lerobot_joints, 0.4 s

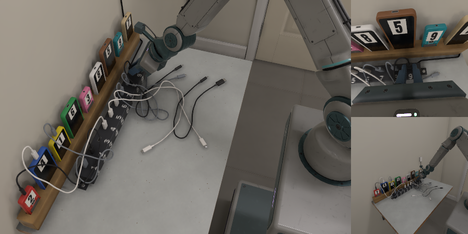R joints 43 50 27 110 -3 -13 -30, 651 -177 59, 66 1 -75, 2 -100 0, 15. Torso joints 523. Base. Camera 281 528 891, 18 -55 -81, -95 -31 -1
{"j1.pos": 43.2, "j2.pos": 49.9, "j3.pos": 27.0, "j4.pos": 109.6, "j5.pos": -2.9, "j6.pos": -12.7, "j7.pos": -29.7, "grip.pos": 14, "t1.pos": 522.7, "forward.pos": 0.0, "left.pos": 0.0, "turn_left.pos": 0.0}

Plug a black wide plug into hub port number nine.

{"j1.pos": 43.1, "j2.pos": 49.9, "j3.pos": 26.8, "j4.pos": 109.7, "j5.pos": -2.8, "j6.pos": -12.4, "j7.pos": -29.7, "grip.pos": 0, "t1.pos": 522.7, "forward.pos": 0.0, "left.pos": 0.0, "turn_left.pos": 0.0}
